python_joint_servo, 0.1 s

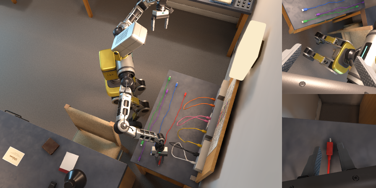R joints 91 109 -122 94 48 -64 108, 175 -707 29, -13 -56 -82, -98 22 0, 33. L joints 106 43 -56 94 136 -107 14, 337 130 464, -20 -53 -82, -84 -34 43, 110. Torso joints 388. Base. Camera 133 -1011 1823, 0 43 -90, 98 -15 -8
right.servo_j([1.583, 1.905, -2.127, 1.638, 0.831, -1.120, 1.879])
right.gripper.move(0.033)
left.servo_j([1.846, 0.755, -0.969, 1.639, 2.378, -1.860, 0.242])
left.gripper.move(0.110)
torso.move(0.388)
base.move(0.000, 0.000, 0.000)

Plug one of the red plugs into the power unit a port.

right.servo_j([1.571, 1.879, -2.180, 1.636, 0.776, -1.088, 1.964])
